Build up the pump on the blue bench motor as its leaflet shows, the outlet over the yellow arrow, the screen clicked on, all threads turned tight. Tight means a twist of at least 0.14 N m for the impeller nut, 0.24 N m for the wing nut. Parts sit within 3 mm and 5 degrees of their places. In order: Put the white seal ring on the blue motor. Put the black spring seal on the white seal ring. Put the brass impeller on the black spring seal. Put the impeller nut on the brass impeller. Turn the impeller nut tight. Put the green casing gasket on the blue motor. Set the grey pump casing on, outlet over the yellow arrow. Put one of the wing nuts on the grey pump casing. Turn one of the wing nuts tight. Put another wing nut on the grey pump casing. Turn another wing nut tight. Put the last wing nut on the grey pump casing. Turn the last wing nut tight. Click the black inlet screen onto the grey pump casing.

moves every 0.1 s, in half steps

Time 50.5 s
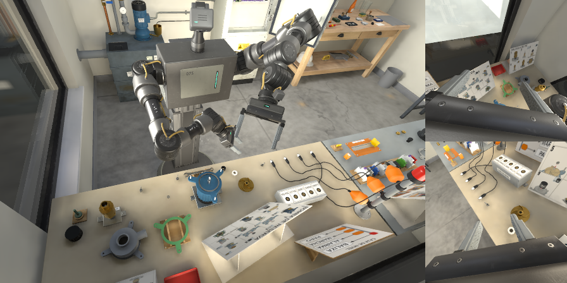C549 R560721430572568489485500401062e473670386 L546628361475561425405500532110e595579467

R500458500e500458500 L500456500e500458500
R499456502e500458500 L499456502e500458500
R499458502e500460500 L499458502e500458500
R500464500e497464501 L500464500e501460498
R500476500e493476500 L500476500e502464497
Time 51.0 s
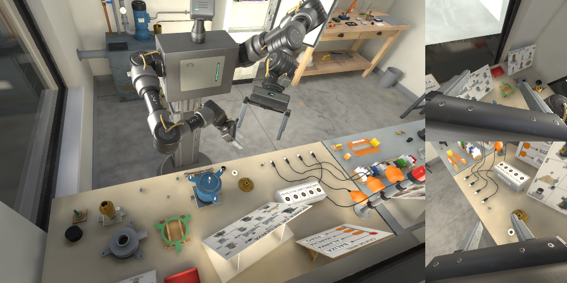C549 R560711431572568489485500401062e473660386 L546617361475561425405500532110e595568467

L500490500e502482497
hold
hold
R500496500
hold
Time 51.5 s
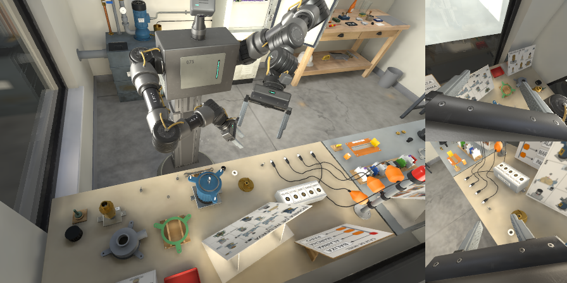C549 R560710430572568489485500401062e472659386 L546616361475562425405500532110e595566467

R500504500
R500528493500504500500
R497558486500510500500
R497584479500514500500
R497600472500516500500
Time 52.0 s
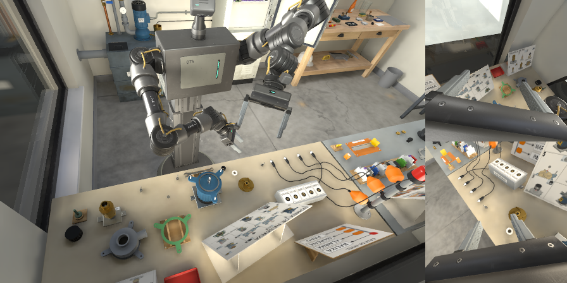C549 R560720428571568485479500402062e468669388 L546616361475561425405500532110e595566467

R495606471498518499500e453582522
R495606473498518499500e464564523
R497608479498518499500e482552524
R498604485501518498500
R499582490501514498500
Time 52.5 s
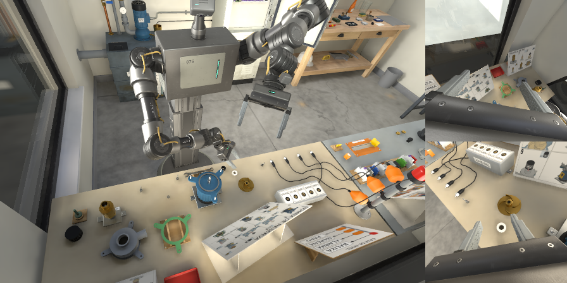C549 R559748422568568474464500407062e461686395 L546616361475561425405500532110e595566467

R499556494498508499500
R499528497498504499500
hold
R500500500
hold
